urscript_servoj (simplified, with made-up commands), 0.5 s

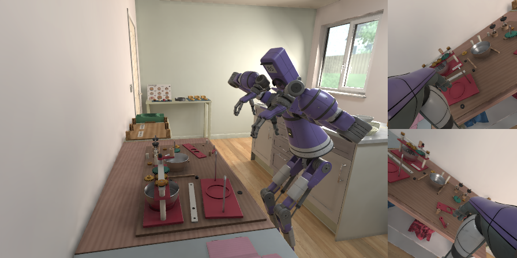R joints 147 28 -81 135 -91 99 -74, 355 -17 270, 0 0 -100, 100 0 0, 96, tips 15 -12 123, 21 106 124, 4 106 125, -13 107 122. L joints 54 84 6 118 82 -90 29, 432 382 264, 0 -1 -100, -100 -3 0, 96, tips 15 12 123, 21 -106 124, 4 -106 125, -13 -107 122. Torso joints 414. Base. Camera 898 1215 542, -16 -95 -28, -99 17 0
right: servoj([2.5588, 0.4872, -1.4058, 2.3561, -1.5867, 1.7280, -1.2832])
right: rq_move(0)
right: set_thumb([0.015, -0.012, 0.123])
right: set_index([0.021, 0.106, 0.124])
right: set_middle([0.004, 0.106, 0.125])
right: set_ring([-0.013, 0.107, 0.122])
left: servoj([0.9474, 1.4610, 0.1123, 2.0661, 1.4330, -1.5692, 0.5111])
left: rq_move(0)
left: set_thumb([0.015, 0.012, 0.123])
left: set_index([0.021, -0.106, 0.124])
left: set_middle([0.004, -0.106, 0.125])
left: set_ring([-0.013, -0.107, 0.122])
set_torso([0.414])
set_base([0.000, 0.000, 0.0000])

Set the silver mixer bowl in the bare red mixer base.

right: servoj([2.5561, 0.4880, -1.4082, 2.3572, -1.5894, 1.7263, -1.2830])
left: servoj([1.3801, 1.4557, -0.3463, 1.9808, 1.3843, -1.5689, 0.5507])
